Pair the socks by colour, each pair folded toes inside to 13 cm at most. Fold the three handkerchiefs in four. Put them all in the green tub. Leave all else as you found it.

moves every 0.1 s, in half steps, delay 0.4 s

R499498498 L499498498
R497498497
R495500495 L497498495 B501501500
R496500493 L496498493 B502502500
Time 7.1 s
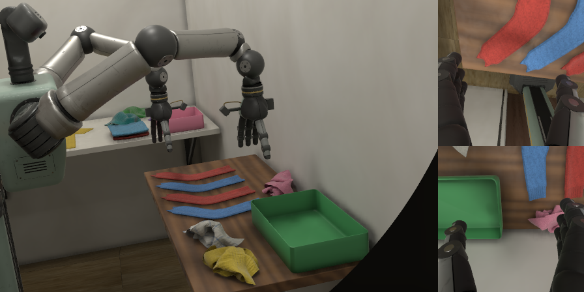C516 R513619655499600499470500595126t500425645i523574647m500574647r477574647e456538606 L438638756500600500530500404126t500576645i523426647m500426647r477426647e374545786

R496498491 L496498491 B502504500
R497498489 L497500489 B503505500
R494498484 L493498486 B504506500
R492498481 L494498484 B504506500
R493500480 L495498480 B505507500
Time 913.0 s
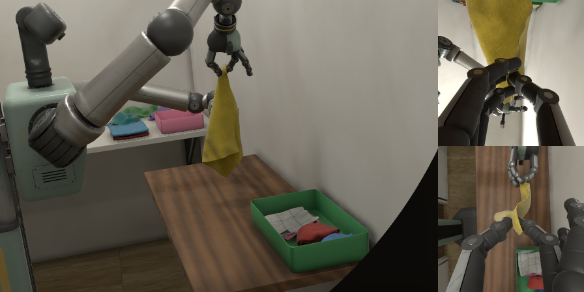C516 R494568677486585551596498529000t500494646i523578645m500508648r477578645e469529576 L494609713512507401599500512000t500505646i523504645m500488648r477502645e399582770

R510518494502496499500 L494492515522496504500
R509522496 L494492515522496504500
R509522496502498499500 L494492515524496504500
R509522496502498499500 L496490514524496504500
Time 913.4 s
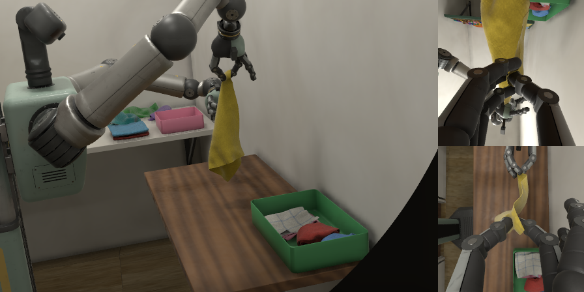C516 R496572677486584552595497530000t500494646i523578645m500508648r477578645e471532574 L493608718515522404599501515000t500505646i523504645m500488648r477502645e397570770

R510522494502498499500 L497490512522494504500
R510522494502498499500 L496490509522496504500e497460487
R509520496502498499500 L496490509522496504500e502462486
R509520496502498499500 L498490506521496506500e504464485
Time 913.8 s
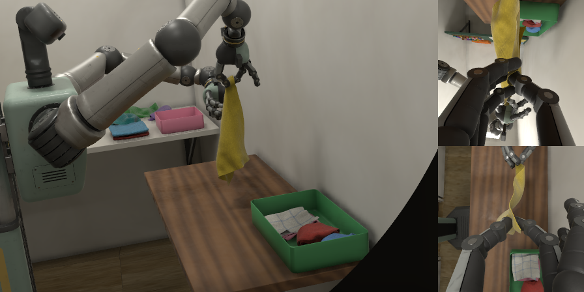C516 R499577677486584553595496532000t500494646i523578645m500508648r477578645e473535573 L492607722517538409598501519000t500505646i523504645m500488648r477502645e395558768

R507522496502498499500 L497490503521496506500e506464483
R507522496502498499500 L497490503521498506500e507466481
R507518496 L499488504519498505500e509468480
R507518496501498498500 L499488504519498505500e511472480
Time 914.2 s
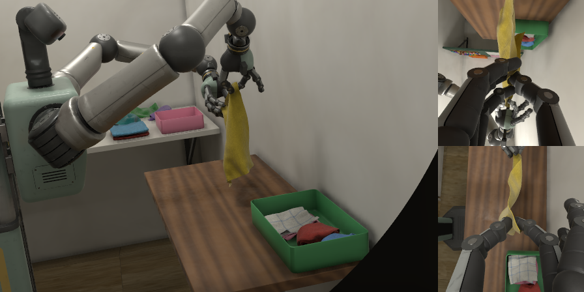C516 R501581677485583554594495534000t500494646i523578645m500508648r477578645e475538572 L492606725519552417598500522000t500505646i523504645m500488648r477502645e393549765

R507518498 L497488503517498505500
R507518498502498499500 L498490501517498505500
R507518498 L499490502517498505500
R505516495 L500488500517498505500
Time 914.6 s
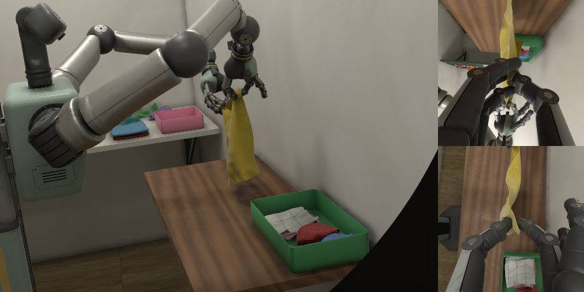C516 R503586676485582555594493535000t500494646i523578645m500508648r477578645e476541571 L491604727518564426597500524000t500505646i523504645m500488648r477502645e394542762

R505516495502498501500 L498488499515496504500
R505514497502498499500 L498488501515496504500
R502514499 L498490501514498504500
R502514499 L498488499514500504500
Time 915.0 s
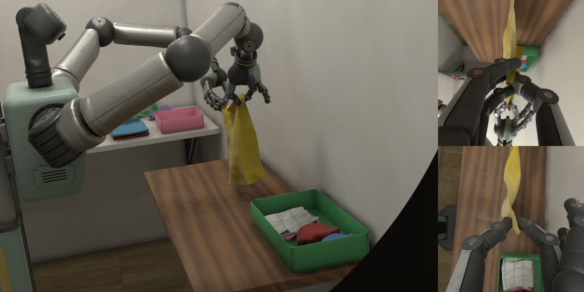C516 R505590676485582555593492536000t500494646i523578645m500508648r477578645e477543571 L492603728517574435597500526000t500504646i523504645m500488648r477502645e395535757

R503514497502498501500 L500490500514498504500
R503512497 L501490498512498503500
R503510497 L499492498510498503500
R502508499501500498500e499500502 L499492498510498503500
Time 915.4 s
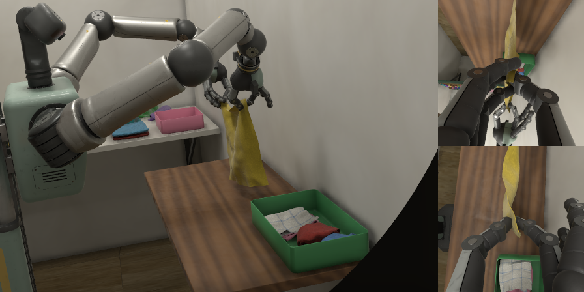C516 R506594676485582556593492537000t500494646i523578645m500508648r477578645e478545570 L491601729516581444596500528000t500504646i523504645m500488648r477502645e396530753

R501508498 L499492498508500502500
R501506498 L499492498508500502500
R501506498 Le516502494
L499498498504500501500
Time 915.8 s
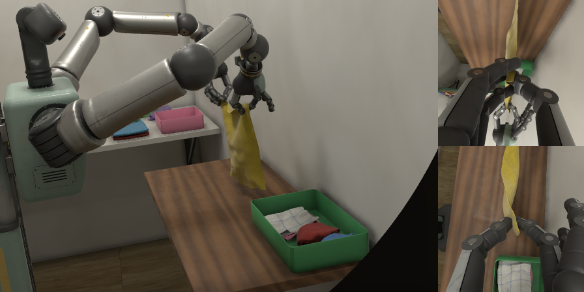C516 R508597676484581556592492537000t500494646i523578645m500508648r477578645e479547570 L492599729515586451596500529000t500504646i523504645m500488648r477502645e397527750

R499500498 L499498498
hold
hold
hold
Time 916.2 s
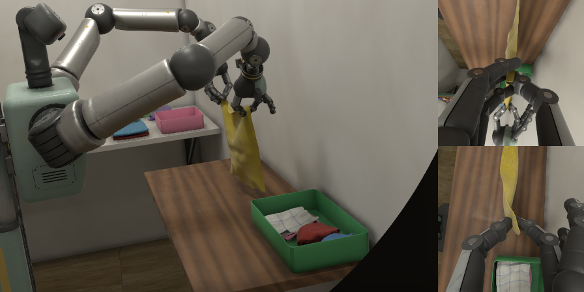C516 R508598676485581556592491537000t500494646i523578645m500508648r477578645e479547570 L492598729514588455596500529000t500504646i523504645m500488648r477502645e399527748

hold
hold
hold
R503502503501498498500 L503502503
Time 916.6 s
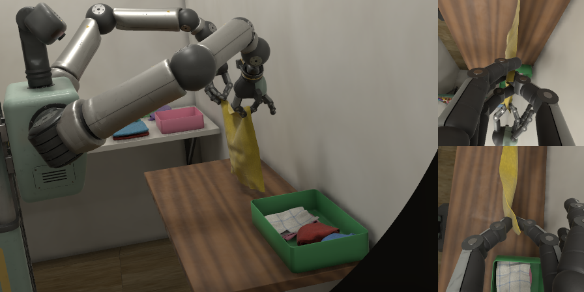C516 R508598676485581556592491537000t500494646i523578645m500508648r477578645e479547570 L492598729514588455596500529000t500504646i523504645m500488648r477502645e399526748

R509506506 L508506510498500499500e520516503
R510510509501498498500 L511510513e524520504
R512510511501498498500 L511512515e524520502
R512510511 L511510513498500499500e523518500
R510508509501498498500 L511510513e523518500
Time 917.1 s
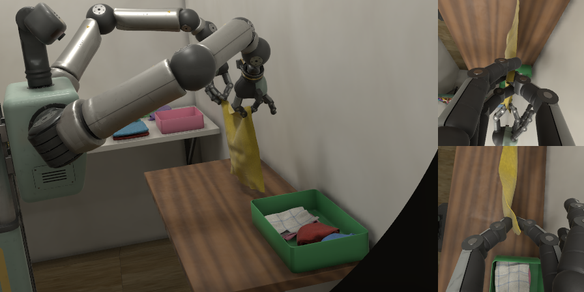C516 R509599677485581556592490538000t500494646i523578645m500508648r477578645e479547571 L493599730514588455596500529000t500504646i523504645m500488648r477502645e400528748

R508510508499496498500 L509510513e520518501
R508510508 L508510510498500499500e520520501
R505512505501498498500 L506510508e517520505
R501512502501498496500 L503514505498500499500e515518504
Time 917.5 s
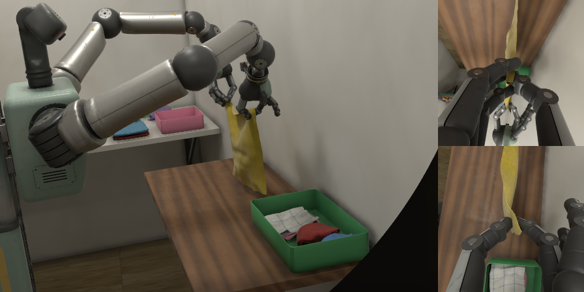C516 R512602680485581556591489540000t500494646i523578645m500508648r477578645e480548575 L496602734514587453596500529000t500504646i523504645m500488648r477502645e404531749

R501512498 L500512500e511516505
R499512498 L497512497e509516504
R497512497 L497512497e509516504
R497514497 L497514497e509516504
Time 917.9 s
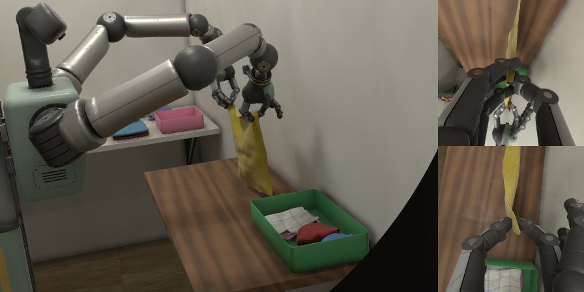C516 R514604682485582556590488542000t500494646i523578645m500508648r477578645e480549577 L498605736514587452596500529000t500504646i523504645m500488648r477502645e406534750

R497514497 L497512497e509516504
R495512497 L497510497
R493508496 L493508496
R489506495 L489508493
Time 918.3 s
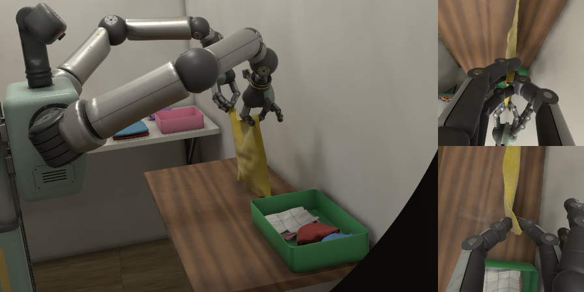C516 R514608681485582556590488542000t500494646i523578645m500508648r477578645e481550577 L497608736514587452596500529000t500504646i523504645m500488648r477502645e407537752

R484506492 L484504492e495516513
R478504490 L477504492e492518516
R475504492 L475504492e487520519
R471506491 L471504491e485518519
